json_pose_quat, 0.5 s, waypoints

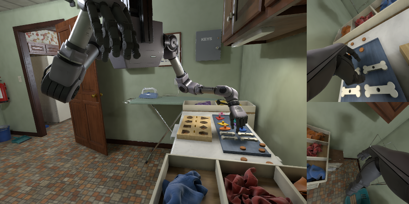R 486 -386 488, 0 0 -100, 100 0 0, 96, tips 15 -12 123, 26 105 124, 5 106 125, -16 106 122, -40 102 103. L 437 370 73, 2 -2 -100, -80 60 -3, 28, tips 15 -17 124, 23 -76 126, 5 -43 74, -11 -40 66, -27 -38 60. Base. Camera 797 -548 460, -75 62 -22, 64 76 -5
{"right": {"position": [0.486, -0.386, 0.488], "rotation": [0.001, 0.707, 0.707, 0.000], "gripper": 0.096, "thumb": [0.015, -0.012, 0.123], "index": [0.026, 0.105, 0.124], "middle": [0.005, 0.106, 0.125], "ring": [-0.016, 0.106, 0.122], "little": [-0.040, 0.102, 0.103]}, "left": {"position": [0.437, 0.370, 0.073], "rotation": [0.005, -0.444, 0.896, -0.015], "gripper": 0.028, "thumb": [0.015, -0.017, 0.124], "index": [0.023, -0.076, 0.126], "middle": [0.005, -0.043, 0.074], "ring": [-0.011, -0.040, 0.066], "little": [-0.027, -0.038, 0.060]}, "base": [0.000, 0.000, 0.000]}

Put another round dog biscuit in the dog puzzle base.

{"right": {"rotation": [0.000, 0.707, 0.708, 0.000]}, "left": {"position": [0.567, 0.383, 0.061], "rotation": [0.011, -0.459, 0.888, -0.012], "index": [0.023, -0.077, 0.126]}}
